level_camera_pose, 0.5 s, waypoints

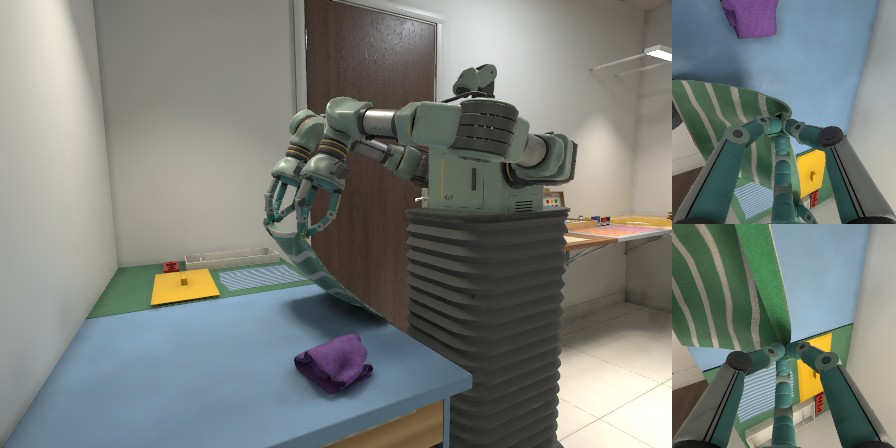R -154 71 856, -36 92 -17, -92 -32 21, 3, tips 0 -8 147, 7 6 148, -10 5 149. L -64 81 692, -35 92 -17, -54 -35 -76, 5, tips 0 8 147, 10 -5 147, -9 -7 146. Base. Camera 1104, 0 11 99, 100 2 0
R462518464464592483408468521003t500500500i500500500m500500500 L484520423465592483446465424005t500500500i500500500m500500500 B500500500

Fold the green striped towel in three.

R435533451451584477413456522030t500524484i469481474m533482474 L458534410451584476453452426021t500477485i470517477m525517480
